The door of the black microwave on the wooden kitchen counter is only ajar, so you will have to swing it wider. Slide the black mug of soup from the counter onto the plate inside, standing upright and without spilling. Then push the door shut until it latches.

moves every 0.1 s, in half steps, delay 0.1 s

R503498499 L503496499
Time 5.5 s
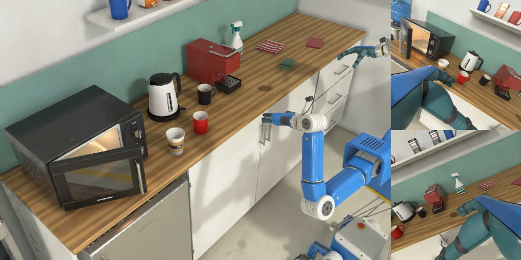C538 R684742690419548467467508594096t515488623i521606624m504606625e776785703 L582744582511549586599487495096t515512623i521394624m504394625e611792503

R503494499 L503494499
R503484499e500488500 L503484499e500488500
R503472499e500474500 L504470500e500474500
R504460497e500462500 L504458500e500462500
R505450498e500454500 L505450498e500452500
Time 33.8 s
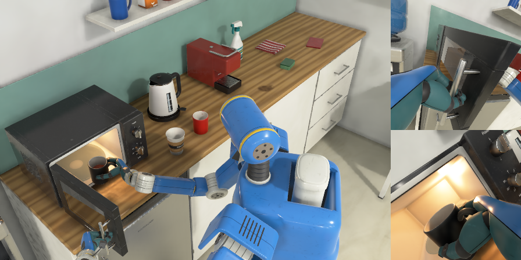C538 R394788553402517497497500600070t515505624i520590625m504591625e517813550 L420784464554554564577500436000t515456623i523453624m504455624e477771367

R438496563e451462519 Lt508479490m501505497
R436498563500502500500e452458517 Lt508482492i497517492
R436496563500502500500e448456515 Lt508481491i496518491
R437494561500502500500e447450512 Lt507487495i497514493m500503498
R443496559e449450509 Lt506488495
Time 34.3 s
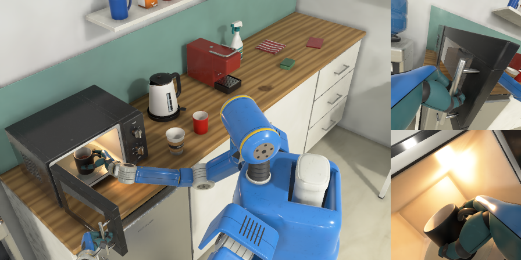C538 R375788568401517499499500600070t515505624i520590625m504591625e504803554 L420784464554554564577500436000t515455623i522452625m505455624e477772367

R449496555500502500500e453448506
R464502542e463460502 Lt502487495i499514494
R477506529498502499500e476470499
R492512516
R501508507
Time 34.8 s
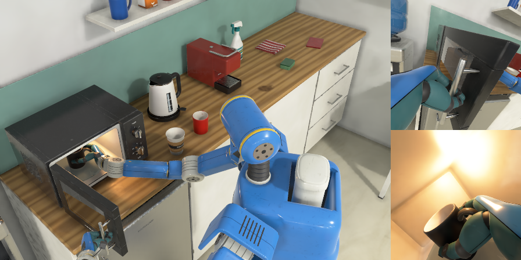C538 R364790579402517501501500600070t515505624i520590625m504591625e493792555 L420784464554554564577500436000t515455623i522451625m505455624e477772366

R505504503
hold
hold
R504500502t502520499i500487500m500493499 Lt501494498i498506498m500502499
Rt499500500i499500500m499500500 Lt500501500i500501500m500501500
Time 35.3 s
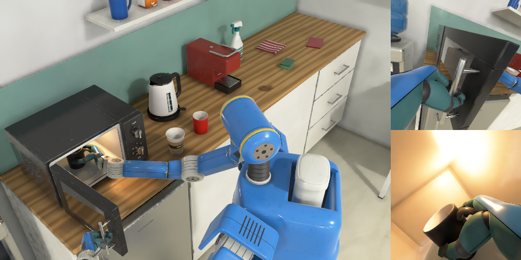C538 R364791579402517501501500600070t515505624i521590625m504591625e493792555 L420784464554554565577500436000t515455623i523451625m505455624e477772366

R504498502500500500500t500498500i500502500m500502500 Lt500502500i500498501m500498500
Rt500496499i500504500m500504500 Lt500504500i500496501m500495500
Rt500488499i500510500m500510500 Lt500512500i501488499m500487500
Rt500481497i500513498m500514500 Lt500524501i500486499m500483501
Rt500487499i500509499m500510500 Lt499517501i499483500
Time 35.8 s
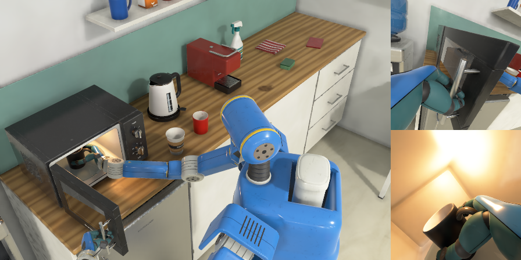C538 R364792579402518501501500600089t515496624i521600626m504599626e493792555 L421784464554554564577500436003t515463623i523443626m505446624e477772367

Rt500495500 Lt500508501i498490500m500488501
Li498496500
Rt500502501
hold
hold
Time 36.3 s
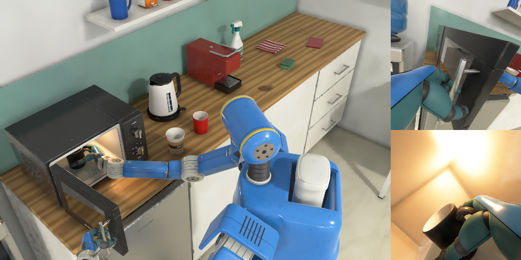C538 R364792579402518501501500600096t515487623i521606624m504606626e493792555 L421784464554554564577500436030t515475625i521431625m505431625e477772367

hold
hold
R514496503
R532494502
R552492498
